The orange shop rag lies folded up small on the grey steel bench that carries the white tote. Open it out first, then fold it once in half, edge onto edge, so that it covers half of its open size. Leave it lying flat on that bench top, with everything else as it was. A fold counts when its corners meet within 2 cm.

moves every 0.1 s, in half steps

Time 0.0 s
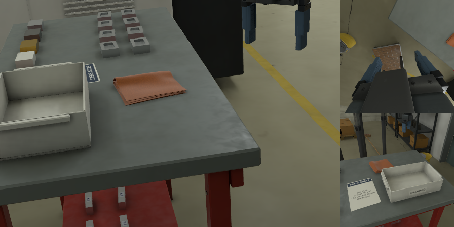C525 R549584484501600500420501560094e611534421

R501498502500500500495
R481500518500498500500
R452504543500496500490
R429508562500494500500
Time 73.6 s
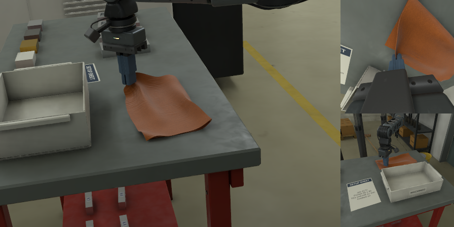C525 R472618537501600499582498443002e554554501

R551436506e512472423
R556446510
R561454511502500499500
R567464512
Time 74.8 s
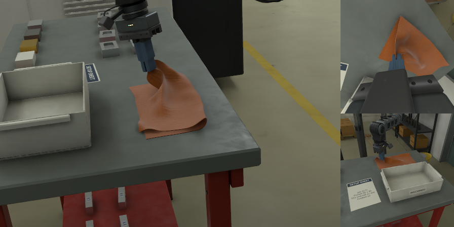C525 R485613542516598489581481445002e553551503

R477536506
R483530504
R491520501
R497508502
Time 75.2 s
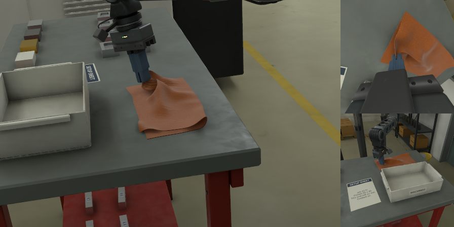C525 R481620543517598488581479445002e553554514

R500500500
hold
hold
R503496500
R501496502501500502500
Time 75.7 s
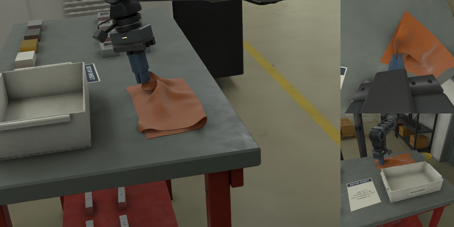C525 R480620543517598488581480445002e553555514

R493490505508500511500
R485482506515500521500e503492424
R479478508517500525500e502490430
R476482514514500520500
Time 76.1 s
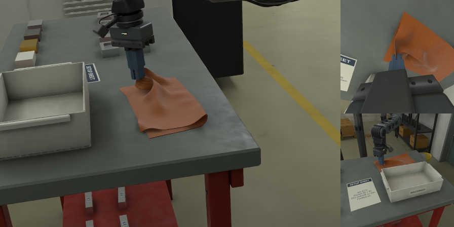C525 R477618544505600496582494443002e553553504

R472490519508500511500
R472494519
R481496515
R491496509
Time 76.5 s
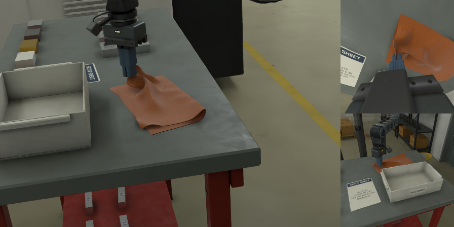C525 R472617548500600500582499443002e553553510

hold
R501494502
hold
hold
R514496492
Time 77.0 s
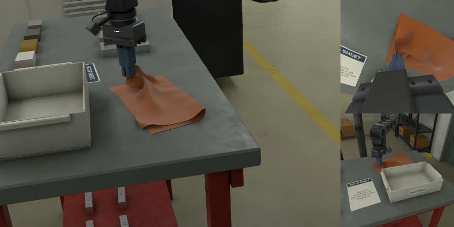C525 R471617548500600499582500443002e553553511

R527498486
R533498482
R536498485
R534496486502500499500
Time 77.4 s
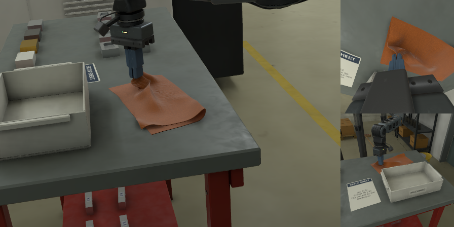C525 R476618545500600499582500443002e554554499

R531496485502500499538e508500453
R520496491e507494468
Re504496488
R504496502
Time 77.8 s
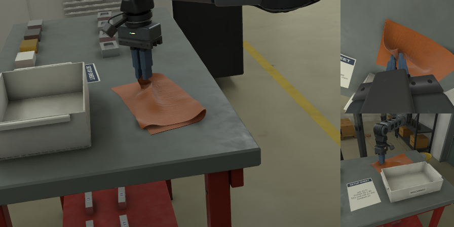C525 R481618543500600500582500443015e555554492

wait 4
R503496500
hold
hold
hold
R503492500500500500503
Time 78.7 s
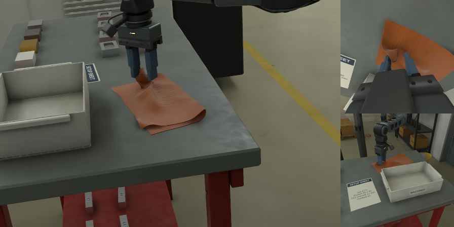C525 R481618543501600500582500443040e555554492

R503474500
R502452499501500502506
R508438494
R515438487500500500512
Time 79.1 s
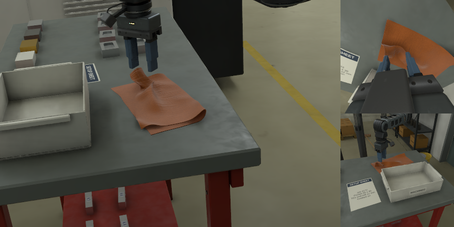C525 R481612543500600501582500443046e555551490

R522446482
R525454480
R522466482
R514480488e505486482
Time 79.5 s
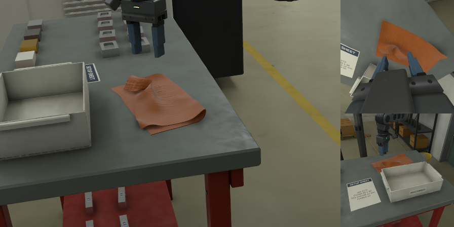C525 R485602539500600500582500443055e556547484

R508488494
hold
hold
hold
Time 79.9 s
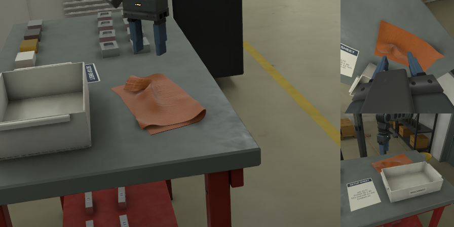C525 R486600538500600500582500443055e557545483

R491522501498524501496
R482548503498550501492
R478564503500564500500
R478562500501562502492
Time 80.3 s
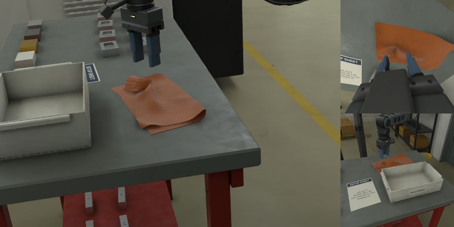C525 R483607538501600500568499426049e556550486

R483560500500552503500e497528519
R488556501500538503500e495522518
R494544502500522500500
R498536501500508500500
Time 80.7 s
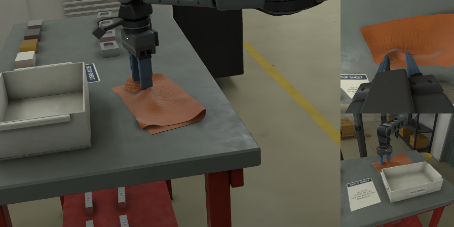C525 R480621538500600500538500408045e555555490

R501526502
R502520499
R502510499
hold
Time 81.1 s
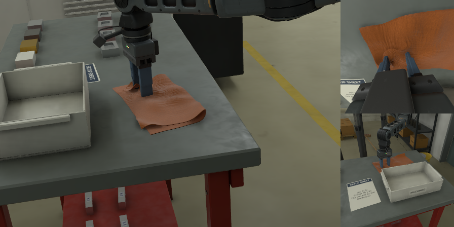C525 R479625538500600500538500407045e556558491

hold
R506502498500500500511
R511502495500500500523
R513502494
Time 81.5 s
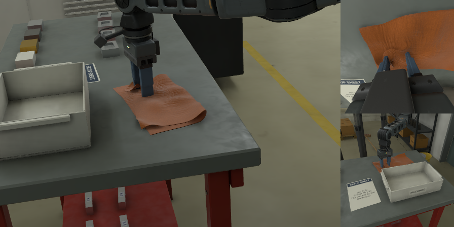C525 R480625538500600500538500407045e556558490

R515502494500498500534
R514502495
R514502495499500498533
R514502495
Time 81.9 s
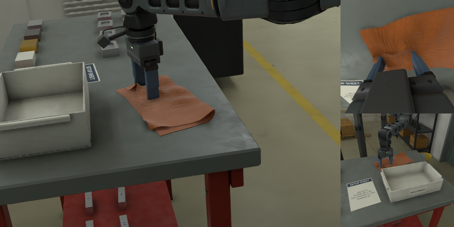C525 R482625537500600500538500408075e557558487

R514502492
hold
R506502498500500500500
hold
R504498499
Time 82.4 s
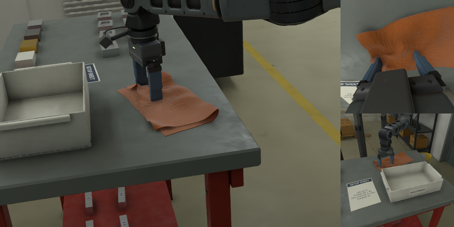C525 R483625536500600500538500407089e557558485

R506480498
R508456497500500500490
R510436490500500500490e504462478
R516430484500500500478
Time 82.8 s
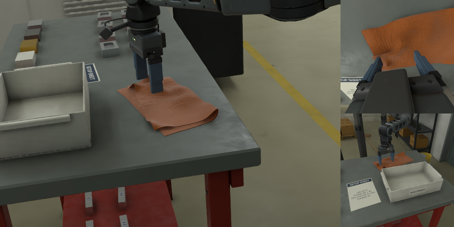C525 R484618535500600500538500407088e557555482

R521426473
R524424471500500500475
R523430470
R521440473
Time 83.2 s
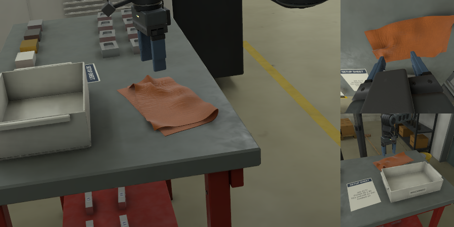C525 R488604529500600500538500407067e560547474

R516458481
R512472489
R507484495
Re500490497
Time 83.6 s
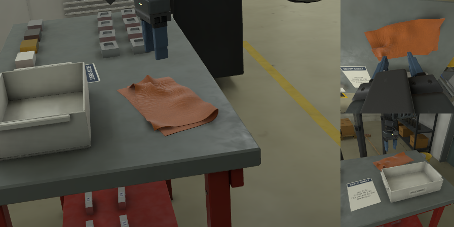C525 R490598526500600500538500407055e561545471

R503494500
hold
hold
hold
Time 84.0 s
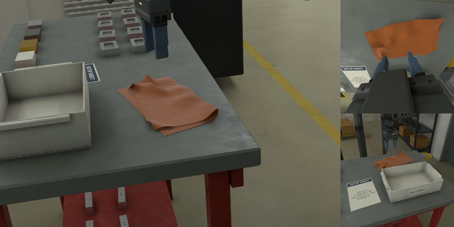C525 R490598526500600500538500407055e561544471

R499508516500470500500
R496518532500442500497
R494524541500428500500
R495522538500428500500e487512531
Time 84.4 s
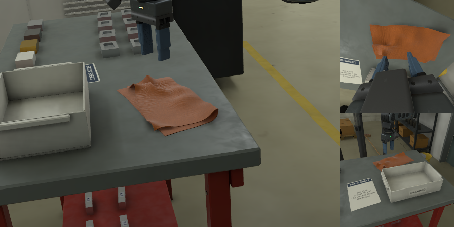C525 R490601530500600500561500420055e559546475

R496524539500428500500e491510529
R496524539500426500500e489512532
R496524539500426500500e492514530
R496522539500428500500
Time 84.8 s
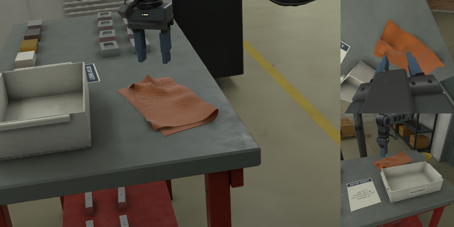C525 R488607539500600500595500468052e557549482

R495524538500428500500
R495522538500428500500
R496526537500426500500
R497526534500432500500e495514531
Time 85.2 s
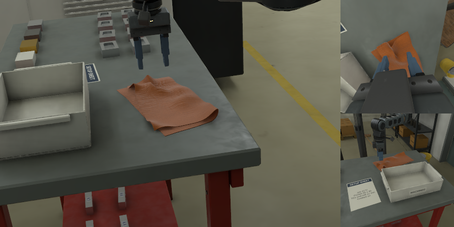C525 R487612546500600500599500512052e555553489

R497532524501452502500
R499536516501474502500
R502538506
R502532503
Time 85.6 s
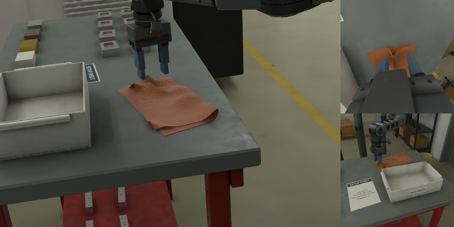C525 R486621550500600500591500542052e555557493

R503528500
R503520500498500501500
R501510502498500501497
hold
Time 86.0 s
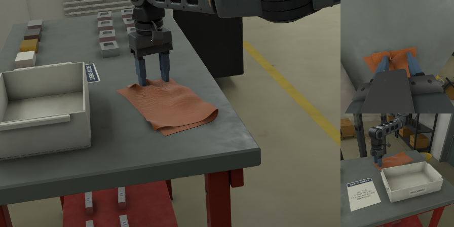C525 R486625550499600499591501542052e555559493

R503502500
hold
hold
hold
R503502500500500500510
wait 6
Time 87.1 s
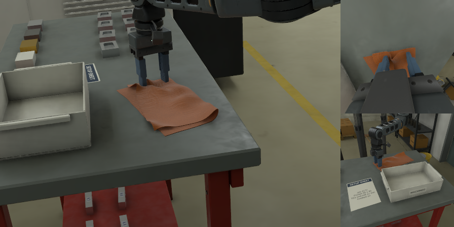C525 R486625551499600499591501542049e555560493

hold
hold
hold
R503502500500500500510
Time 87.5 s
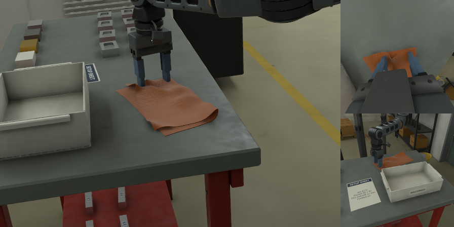C525 R486625551499600499591501542058e555560493

hold
hold
hold
R503502500500500500509
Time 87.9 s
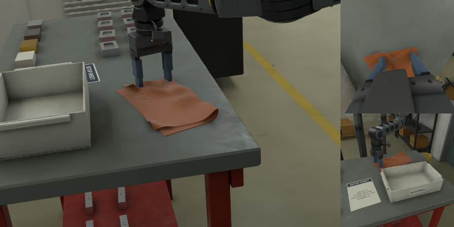C525 R486625551499600499591501542072e555560493

hold
hold
hold
R503502500500502500510
hold
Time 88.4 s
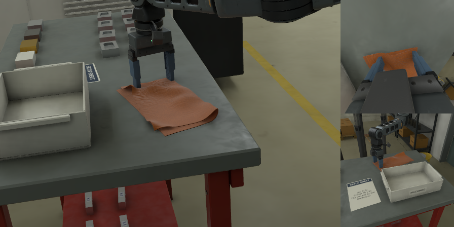C525 R486625551499600499591501541085e555560493

R503500500500500500500
hold
hold
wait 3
R503488498
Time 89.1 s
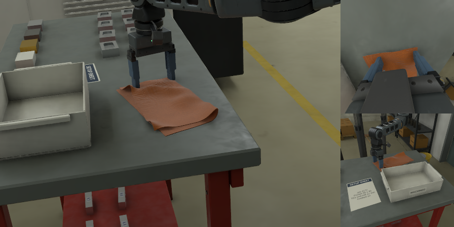C525 R486625551499600500591501541086e555560493

R503464493
R502442479500500500490e500466478
R501432463
R500432444500500500480
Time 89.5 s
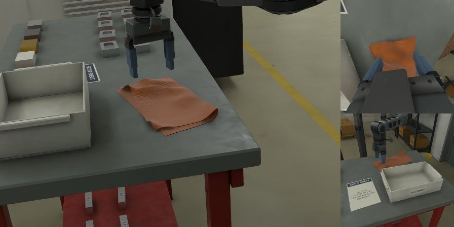C525 R486615545499600500591501542086e556554489

R500434434
R500438430500500500471
R500446437
R500458451
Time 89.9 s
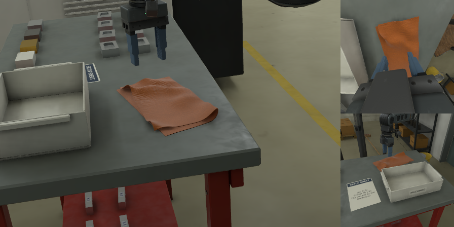C525 R485603532499600500591501541055e558549479

R502472467e505482482
R502482482e501488492
Re499494498
R502494499
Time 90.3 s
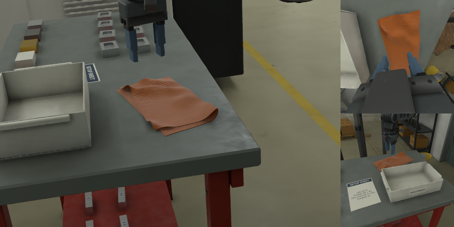C525 R485600528499600500591501541055e559546477

R502496499
R502492499500500500500
R503498500
hold
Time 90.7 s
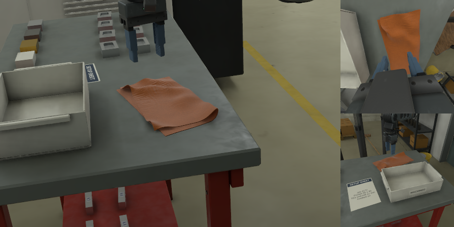C525 R485600528500600500591500541055e559546477

hold
R508502465500480500500
R511510429500458500500
R515516406502446499500e529512436
